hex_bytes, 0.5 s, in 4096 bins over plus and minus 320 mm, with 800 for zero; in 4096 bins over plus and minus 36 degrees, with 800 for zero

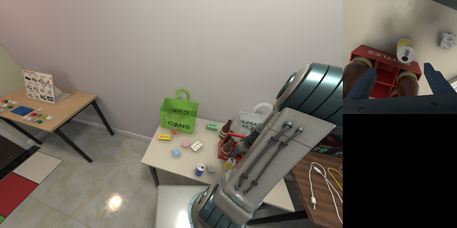R 401 640 321, -1 100 4, -99 0 -12, 79. Base. Head 1 44. Camera 1528, 0 69 72, 100 0 0

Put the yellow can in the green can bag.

7F984D89F7F28716FA491800800800800800
